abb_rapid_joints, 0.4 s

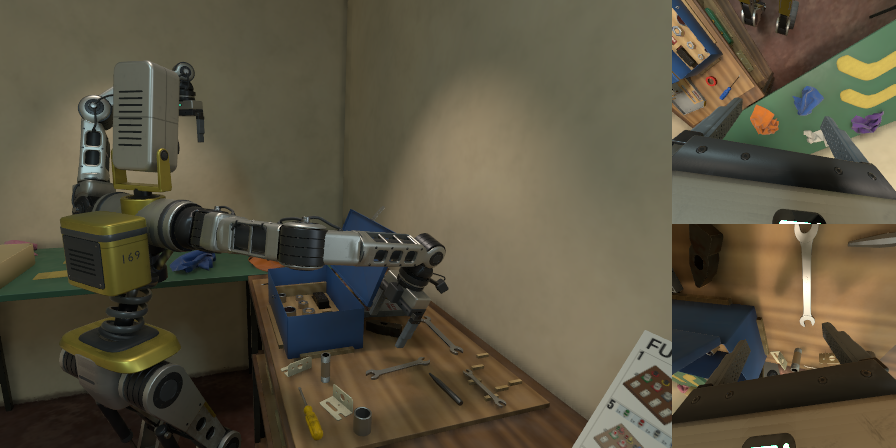R joints 72 108 -84 75 -65 95 -1, 198 -607 121, -4 37 -93, -54 -79 -29, 102. L joints 165 18 -137 64 -25 115 -150, 360 183 536, 0 0 -100, 0 100 0, 110. Torso joints 398. Base. Camera -601 -870 549, 87 44 -22, 45 -89 2
T_ROB_R: MoveAbsJ [72.3,108.2,-83.9,75.2,-65.0,95.5,-1.4], vmax, fine, tool0;
T_ROB_R: g_MoveTo 101.5;
T_ROB_L: MoveAbsJ [165.5,18.0,-136.7,63.8,-25.5,115.1,-150.2], vmax, fine, tool0;
T_ROB_L: g_MoveTo 110.0;
Set_torso [397.5];
Set_base [0.0,0.0,0.0];

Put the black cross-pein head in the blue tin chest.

T_ROB_R: MoveAbsJ [69.9,95.6,-81.6,59.5,-64.5,98.2,12.8], vmax, fine, tool0;
